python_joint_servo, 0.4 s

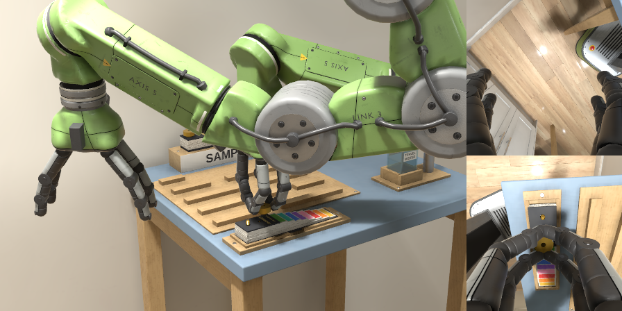R joints -42 -26 85 48 128 137 -169, 370 67 907, 0 0 -100, 94 -35 0, 0, tips 19 -3 146, 18 3 146, -18 5 147, -18 -8 147. L joints 26 -25 91 53 115 160 121, 442 350 987, 6 -6 -100, -83 -56 -2, 126, tips 18 74 147, 18 -74 147, -18 -74 147, -18 74 147. Torso joints 725. Base. Camera -285 881 1368, 62 -71 -34, -76 -65 -3
right.servo_j([-0.741, -0.451, 1.477, 0.842, 2.240, 2.386, -2.945])
right.gripper.move(0.000)
right.move_thumb(0.019, -0.003, 0.146)
right.move_index(0.018, 0.003, 0.146)
right.move_middle(-0.018, 0.005, 0.147)
right.move_ring(-0.018, -0.008, 0.147)
left.servo_j([0.449, -0.429, 1.581, 0.923, 2.003, 2.786, 2.107])
left.gripper.move(0.126)
left.move_thumb(0.018, 0.074, 0.147)
left.move_index(0.018, -0.074, 0.147)
left.move_middle(-0.018, -0.074, 0.147)
left.move_ring(-0.018, 0.074, 0.147)
torso.move(0.725)
base.move(0.000, 0.000, 0.000)

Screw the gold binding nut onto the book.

right.servo_j([-0.773, -0.307, 1.397, 0.768, 2.257, 2.363, -2.898])
right.gripper.move(0.001)
right.move_thumb(0.019, -0.001, 0.145)
right.move_index(0.018, 0.000, 0.145)
right.move_middle(-0.018, 0.000, 0.145)
right.move_ring(-0.018, -0.002, 0.145)
left.servo_j([0.449, -0.431, 1.583, 0.924, 2.003, 2.786, 2.107])
